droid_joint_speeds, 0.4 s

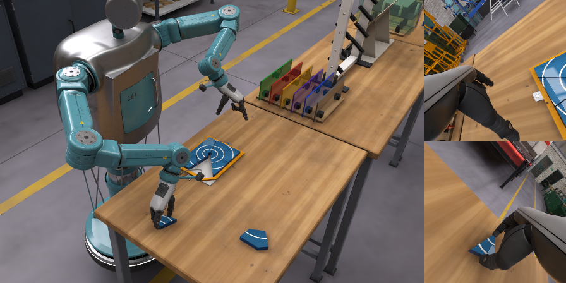R joints 89 46 -101 98 61 -105 146, 484 -343 21, -1 0 -100, -4 -100 0, 29, tips 15 15 124, 15 75 125, 6 43 69. L joints 112 48 -116 134 49 -80 106, 447 197 104, 0 0 -100, -98 -22 0, 72, tips 15 12 123, 15 -105 124, 6 -44 74. Torso joints 301. Base. Camera 1034 -1046 1028, -38 69 -61, 87 50 3

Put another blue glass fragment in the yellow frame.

[0.03, 0.02, 0.02, 0.03, 0.02, -0.04, -0.01, 0.85, 0.000, 0.000, 0.000, 0.001, -0.002, -0.002, 0.000, 0.000, -0.011, 0.00, 0.00, 0.00, 0.00, 0.00, 0.00, 0.00, 0.25, 0.000, 0.000, 0.000, 0.000, 0.000, 0.000, 0.000, 0.000, 0.000, 0.000, 0.000, 0.000, 0.000]
